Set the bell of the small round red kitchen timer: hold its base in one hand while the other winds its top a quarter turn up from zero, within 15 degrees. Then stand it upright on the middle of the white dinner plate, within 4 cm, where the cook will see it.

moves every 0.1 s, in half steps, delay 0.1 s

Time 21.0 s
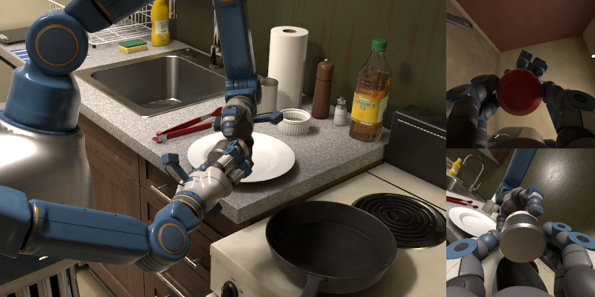C526 R505618469543483589569443456052t500463615i516537617m485538617e415594399 L510616480488511401476403492052t500538615i515463617m484463617e493535535

L499500503471512442500t500477491i497521493m505522492
L501500502475510447500
L500500500477510455500
L498500501483508466500
Ri497480493 L499500503488506477500
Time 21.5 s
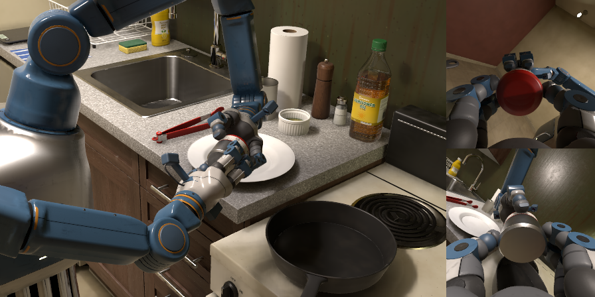C526 R505618469543483589569443456052t500463615i516537617m485538617e415594399 L510616480480495402434427517052t500538615i515463617m484463617e497544539

L499500503491504486500
hold
hold
Rt500518494i498484495m500483495 L500498500500500500500
R497500497t500506499i499494499m500494499
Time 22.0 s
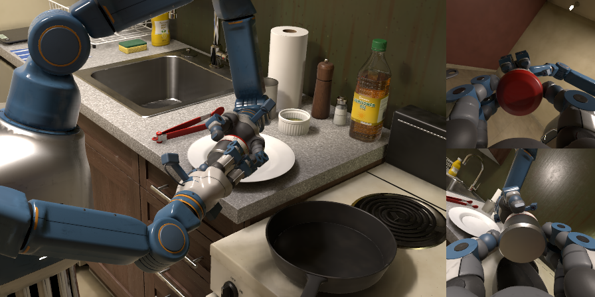C526 R505618469543483589569443456052t500463615i516537617m485538617e415594399 L510616480478493403428434521052t500538615i515463617m484463617e498547539

Rt500499500i500501500m500501500
R497500497t500499500
R497500497t500499500i500502500m500502500
R496500495t500498500i500502500m500502500 L499498504
R494500489t500494500i500506500m500505500 L506496517
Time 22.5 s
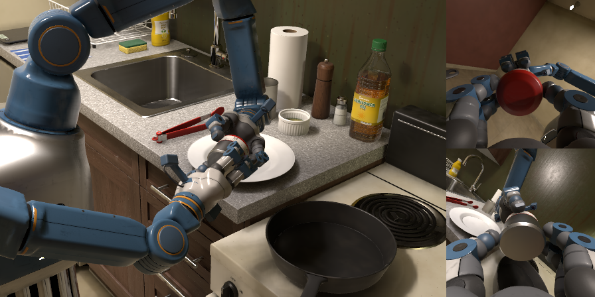C526 R504618468543482589569443456057t500460616i516539617m485540617e415594398 L510616480477493403428434522052t500538615i515463617m484463617e498547539

R490502482t500487500i499511500m500511500 L510494532504500499500
R485506473t500483500i499515500m500515500 L515494546513500494500
R480508464t500481500i499518500m500518500 L515494554522500489500
R477508455t500482500i499517500m500519500 L515496565527500487500
R475508449t500484500i500516500m500517499 L513498573532500483500
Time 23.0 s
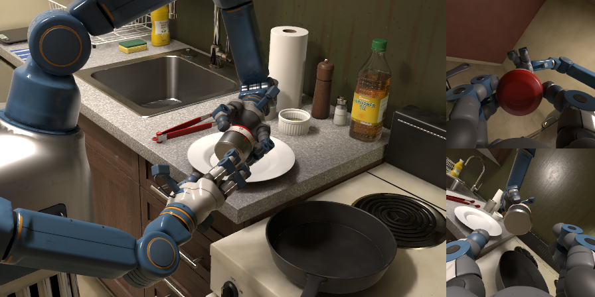C526 R500620459543483589569443456095t500440616i515557618m485559618e410594394 L514615493478509403424437512052t500538615i515463617m484463617e494540542

R476508451t500490500i500511500m500512499 L513502578534500483500
R478508457i500508499 L510504577534500483500
R483506468t500497499i500505499 L508506577533500485500m506522491
R488504477 L506508578533502485500
R494502489 L504510577534502483500
